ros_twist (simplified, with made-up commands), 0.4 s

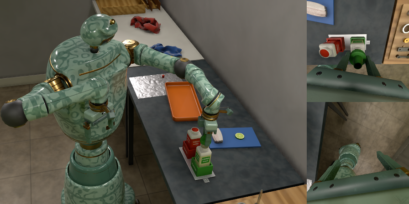R 334 -239 1126, 0 -1 -100, 0 -100 1, 110. L 623 100 1031, 0 -1 -100, 64 -76 1, 46. Base. Camera 1154 -1000 2053, -49 66 -57, 79 62 4

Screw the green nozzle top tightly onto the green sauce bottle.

right_twist: {linear: {x: 0.000, y: 0.000, z: 0.000}, angular: {x: 0.00, y: 0.00, z: 0.00}}
right_gripper: {position: 0.110}
left_twist: {linear: {x: 0.001, y: 0.000, z: -0.006}, angular: {x: 0.01, y: -0.01, z: 0.00}}
left_gripper: {position: 0.041}
cmd_vel: {linear: {x: 0.000, y: 0.000}, angular: {z: 0.000}}
